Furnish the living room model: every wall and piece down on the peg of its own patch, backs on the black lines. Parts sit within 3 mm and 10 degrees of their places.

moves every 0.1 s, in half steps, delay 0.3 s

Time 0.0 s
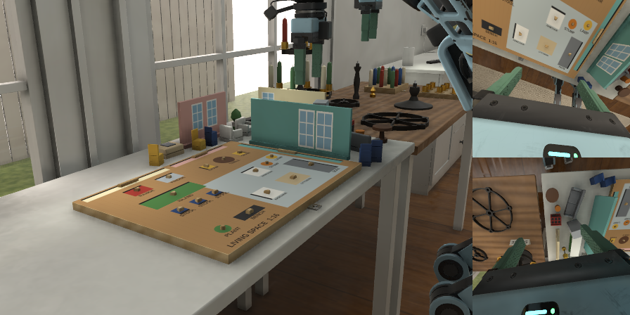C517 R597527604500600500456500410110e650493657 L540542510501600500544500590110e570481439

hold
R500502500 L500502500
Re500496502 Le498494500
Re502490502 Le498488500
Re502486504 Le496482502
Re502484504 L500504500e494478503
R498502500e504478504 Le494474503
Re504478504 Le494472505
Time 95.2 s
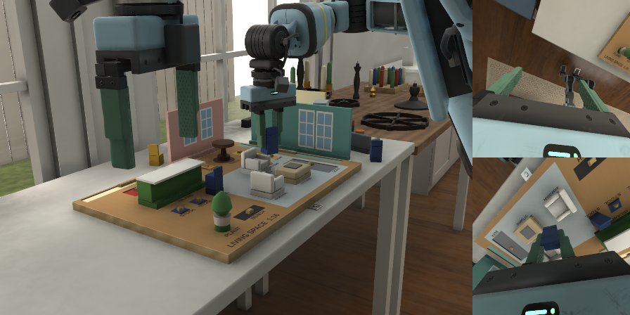C517 R514574495501600500413501452027e571505544 L479537366500600499542501591110e518479300

R412506440500474502500e432508420
R414522442500474500500e435516412
R421544447500478500500
R429562455500482502500
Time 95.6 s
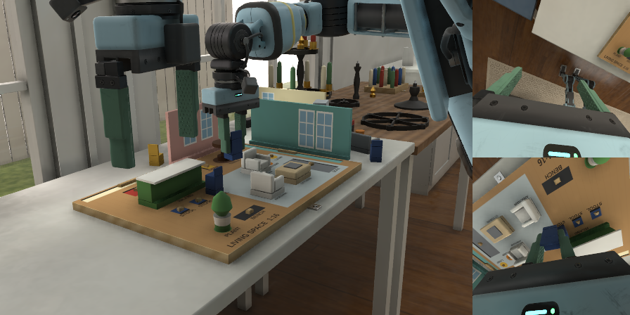C517 R495573482501600500423501436027e554506529 L479537366500600499542501591110e518479300

R442564463500484502500
R453552472500486502500
R468536483500492502500
R483522492500496502500
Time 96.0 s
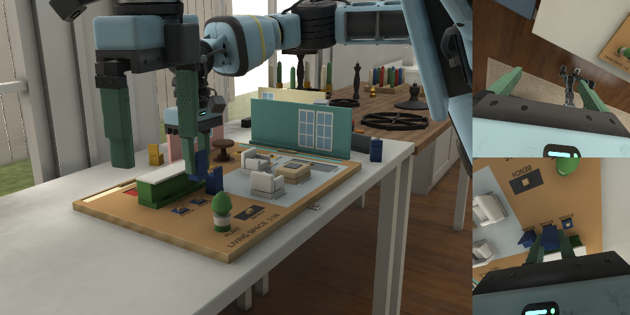C517 R478581470502600500435501424027e541513510 L479537366500600499542501591110e518479300

R492510497
hold
hold
hold
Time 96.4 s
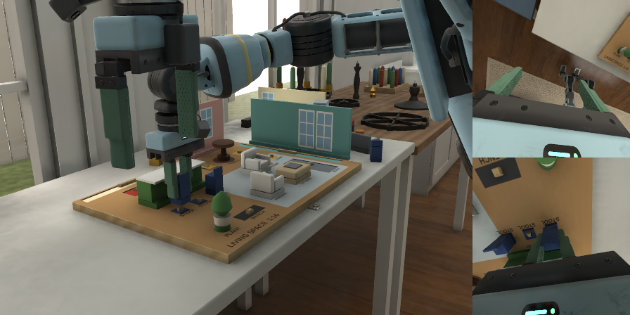C517 R470589465501600500441500419027e537519499 L479537366500600499542501591110e518479300

R500502502
R500504502
R502508500
R502510500
R500514500
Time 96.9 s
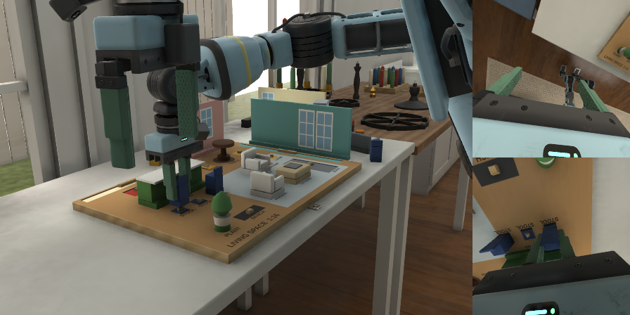C517 R470590466501600500441500419027e537519498 L479537366500600499542501591110e518479300

R498514500
R500512500
R500506500
hold
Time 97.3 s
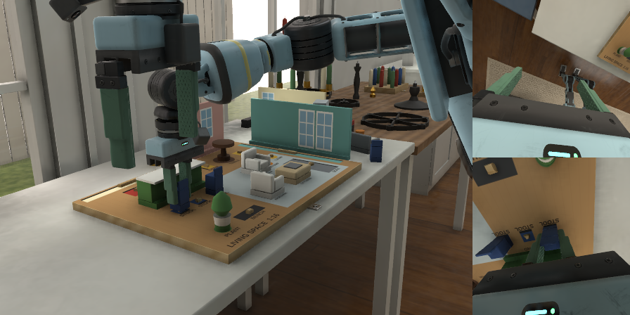C517 R470592465501600500441500419027e537520498 L479537366500600499542501591110e518479300

hold
R500502500500500500515
hold
hold
hold
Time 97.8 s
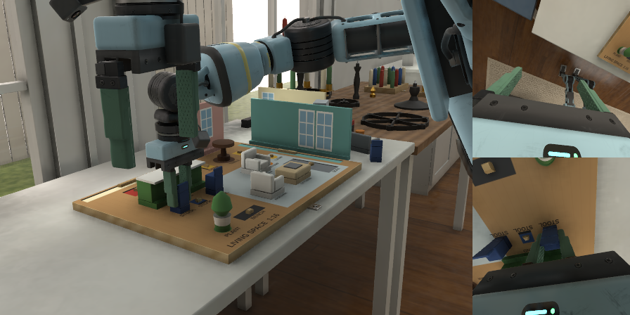C517 R470593465501600500441500419027e537521498 L479537366500600499542501591110e518479300

R500500500
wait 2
R500484502
R502462502
R502434502
R504416504
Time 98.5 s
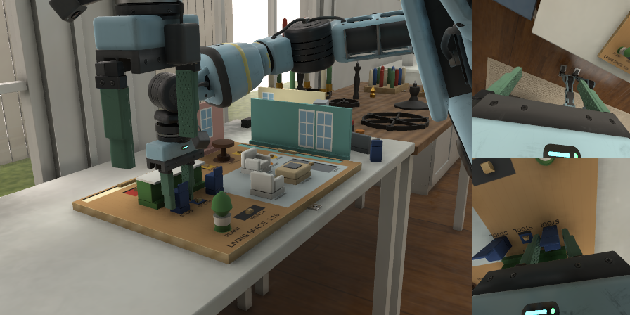C517 R470594465501600500441500419042e537521498 L479537366500600499542501591110e518479300

R515410515
R531418529
R553446553500504498500
R569476568500506498500
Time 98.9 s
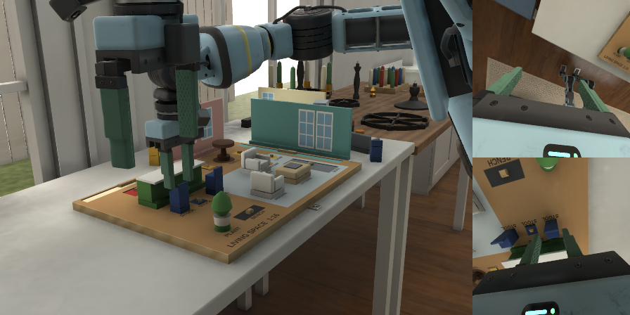C517 R471581466501600500441500419042e538514501 L479537366500600499542501591110e518479300

R576492575500506500500e560480597
R578494577500504500500
R580494577500504498500
R578494575500506498526
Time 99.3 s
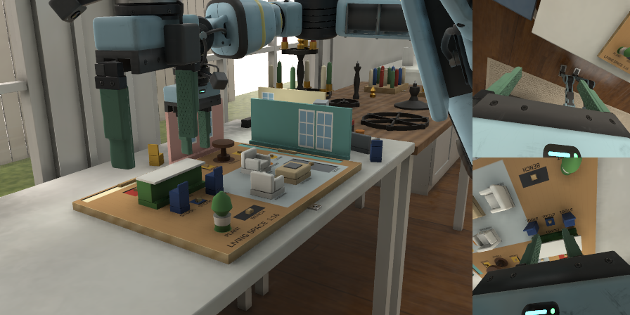C517 R481569476501600500439500421042e545506517 L479537366500600499542501591110e518479299

R576494575
R576494575500504500500
R578492575500506500500
R578492575502506498500e592492553
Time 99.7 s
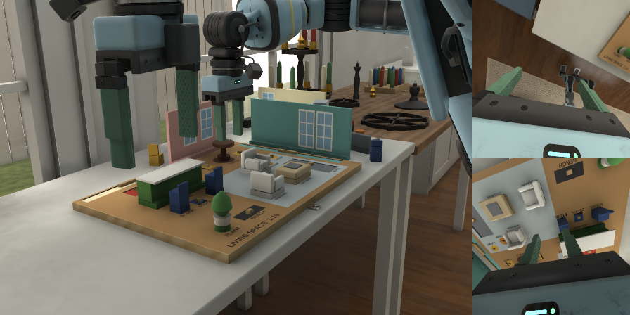C517 R497567492500600500436500423051e560503536 L479537366500600499542501591110e518479299

R576492575502506498500e589492544
R576494575e594496539
R578494577500504500500
R578494577500506500500
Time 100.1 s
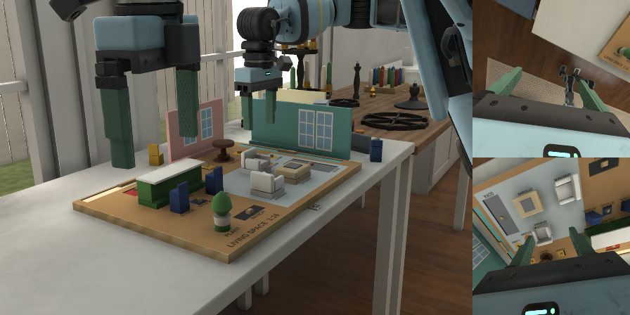C517 R514566509500600500433500426068e579503549 L479537366500600499542501591110e518479299

R578492575500506498500
R575492573500504498500
R576492575500504500500
R576492575500506500500
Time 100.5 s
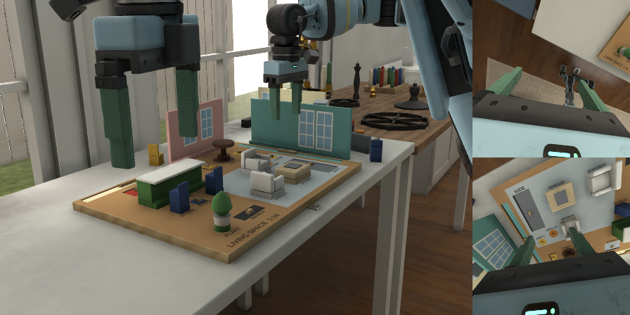C517 R531564525500600500430500428068e600503557 L479537366500600499542501591110e518479299

R578492575
R578492575502504500500
R576492575502506500500
R576492575500506500500
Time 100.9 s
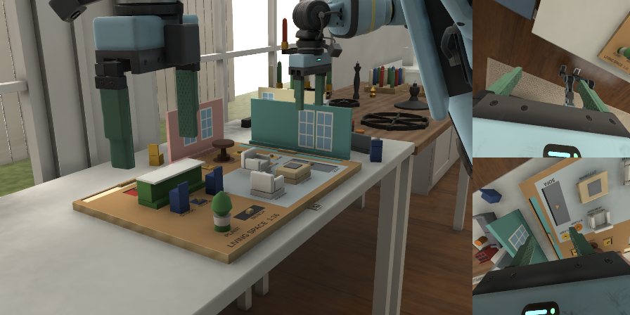C517 R547562541500600500428500431068e622506559 L479537366500600499542501591110e518479299

R576494575500506498500
R575500573
R569524568500504500500
R558552559500504500500e542516480
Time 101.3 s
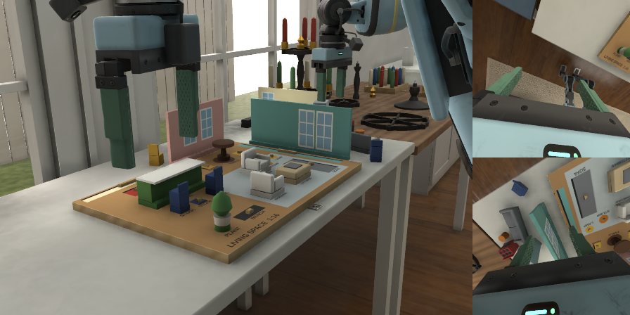C517 R564561557500600500425500433068e640509556 L479537366500600499542501591110e518479299

R547576546502504500500e529516485
R535588535e519512490 Le500496500
R527580528500502500500e510506495
R520564522500502500500
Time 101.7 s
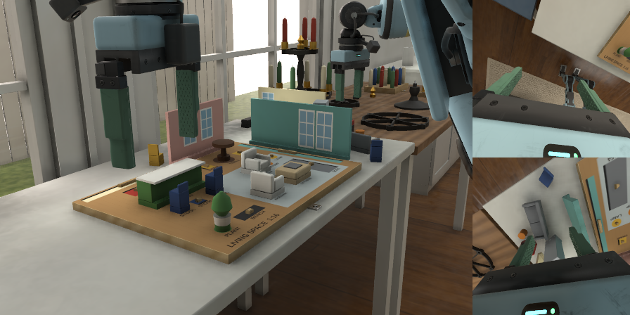C517 R578566572500600499423500436068e652512551 L480537366500600499542501591110e518480300

R517548514
R509526509
hold
hold
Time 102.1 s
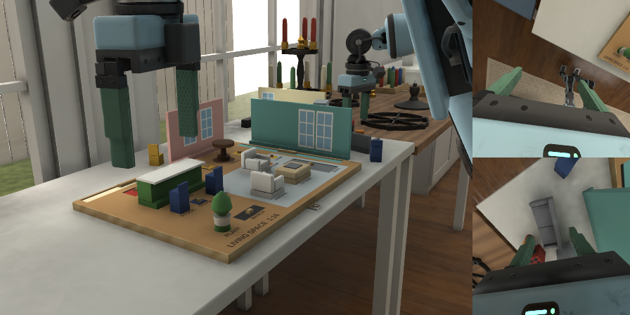C517 R585583578501600499422500437068e655514550 L479537366500600499542501591110e518479300

hold
R500500500
R500502500
R498512500
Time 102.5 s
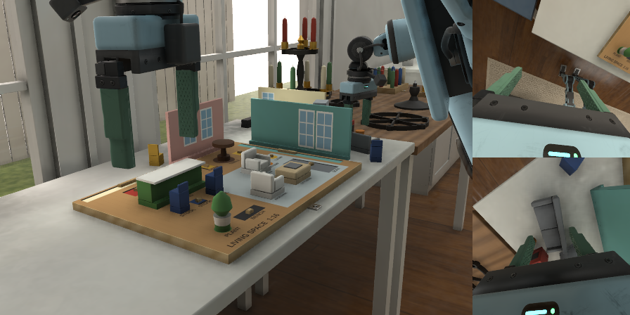C517 R586586580501600500422500437068e655514550 L479537366500600499542501591110e518479300

R498524500500502500500
R498538500
R498548500
R500550500
R500542500
